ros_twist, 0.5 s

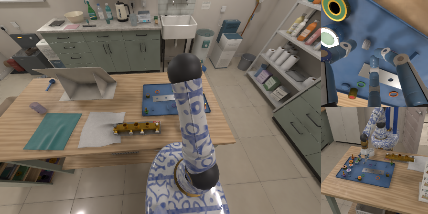R 520 -42 933, 1 -3 -100, 4 100 -3, 24, tips 0 -44 147, 7 3 147, -8 4 147. Base. Head -4 54. Camera 13 146 1588, 59 -4 -81, -7 -100 0

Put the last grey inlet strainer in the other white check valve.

twist: {linear: {x: 0.016, y: -0.009, z: 0.009}, angular: {x: -0.38, y: -0.19, z: -1.28}}
gripper: {position: 0.024}
thumb: {thumb_x: 0.000, thumb_y: 0.000, thumb_z: 0.000}
index: {index_x: 0.000, index_y: 0.000, index_z: 0.000}
middle: {middle_x: 0.000, middle_y: 0.000, middle_z: 0.000}
cmd_vel: {linear: {x: 0.000, y: 0.000}, angular: {z: 0.000}}
head: {pan: 0.00, tilt: 0.00}
